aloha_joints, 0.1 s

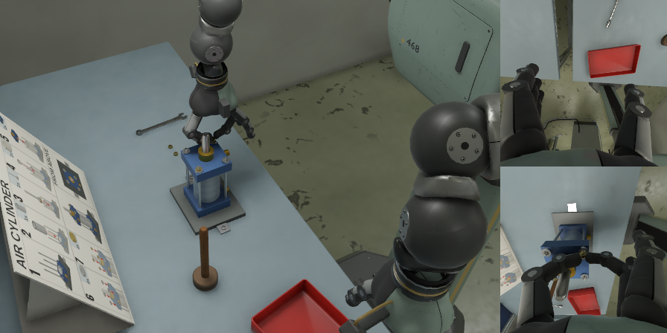R joints 114 38 -118 113 -70 12 -20, 489 -194 161, 0 1 -100, -100 -5 0, 4, tips 0 -12 128, 23 79 145, 0 10 131, -23 78 145. L joints -33 139 32 90 -77 39 -148, 536 401 340, 0 0 -100, 0 -100 0, 126, tips 0 76 145, 23 -74 147, 0 -74 147, -23 -74 147. Torso joints 815. Base. Camera 866 606 996, -35 -60 -72, -88 47 4
[-0.577, 2.421, 0.563, 1.578, -1.348, 0.679, -2.576, 1.00, 0.000, 0.076, 0.145, 0.023, -0.074, 0.147, 0.000, -0.074, 0.147, -0.023, -0.074, 0.147, 1.992, 0.668, -2.065, 1.978, -1.229, 0.211, -0.355, 0.03, 0.000, -0.012, 0.128, 0.023, 0.079, 0.145, 0.000, 0.010, 0.131, -0.023, 0.078, 0.145, 0.815, 0.000, 0.000, 0.000]

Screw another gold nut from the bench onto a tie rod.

[-0.578, 2.422, 0.563, 1.576, -1.347, 0.680, -2.577, 1.00, 0.000, 0.076, 0.145, 0.023, -0.074, 0.147, 0.000, -0.074, 0.147, -0.023, -0.074, 0.147, 1.985, 0.668, -2.068, 1.976, -1.224, 0.204, -0.356, 0.00, 0.000, -0.008, 0.126, 0.023, 0.079, 0.145, 0.000, 0.001, 0.127, -0.023, 0.079, 0.144, 0.815, 0.000, 0.000, 0.000]
